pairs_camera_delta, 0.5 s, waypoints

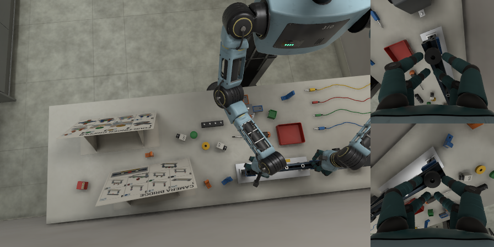R 312 194 1092, -1 24 97, -89 -44 10, 34, tips 18 -25 131, 19 25 131, -19 11 131, -19 -11 131. L 594 174 1099, -1 23 97, -24 95 -22, 34, tips 19 26 131, 19 -24 131, -19 -11 130, -19 10 131. Base. Camera 1315, 1 -24 -97

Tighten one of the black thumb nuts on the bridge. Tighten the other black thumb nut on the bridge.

R: position x=-3 y=-2 z=+0 rotation rx=+0.2 ry=-2.7 rz=-11.2 grip=+6 thumb thumb_x=+0 thumb_y=-3 thumb_z=+0 index index_x=+0 index_y=+3 index_z=+0 middle middle_x=+0 middle_y=+17 middle_z=+0 ring ring_x=+0 ring_y=-17 ring_z=+0 | L: position x=-1 y=+4 z=+0 rotation rx=+0.2 ry=-2.8 rz=-11.7 grip=+6 thumb thumb_x=+0 thumb_y=+3 thumb_z=+0 index index_x=+0 index_y=-4 index_z=+0 middle middle_x=+0 middle_y=-16 middle_z=+0 ring ring_x=+0 ring_y=+17 ring_z=+0 | base forward=+0 left=+0 turn_left=+0.0
